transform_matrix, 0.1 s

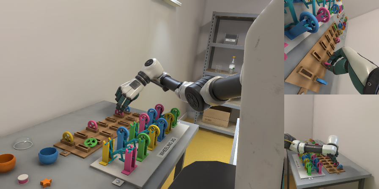R 591 -438 49, 47 3 -88, -7 100 0, 4, tips 15 37 125, 24 57 126, 6 56 126, -10 40 66, -22 39 59. Base. Camera 87 286 359, 48 -84 -26, -85 -51 10
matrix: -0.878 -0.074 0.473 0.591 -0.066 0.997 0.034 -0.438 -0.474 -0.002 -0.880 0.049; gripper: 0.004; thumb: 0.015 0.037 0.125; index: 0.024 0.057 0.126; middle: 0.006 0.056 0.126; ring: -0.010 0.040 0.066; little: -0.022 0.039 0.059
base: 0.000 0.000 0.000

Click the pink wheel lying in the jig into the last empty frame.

matrix: -0.878 -0.074 0.472 0.591 -0.066 0.997 0.034 -0.438 -0.474 -0.002 -0.881 0.048; gripper: 0.000; thumb: 0.017 0.056 0.117; index: 0.022 0.049 0.122; middle: 0.005 0.048 0.121; ring: -0.010 0.040 0.063; little: -0.021 0.039 0.056
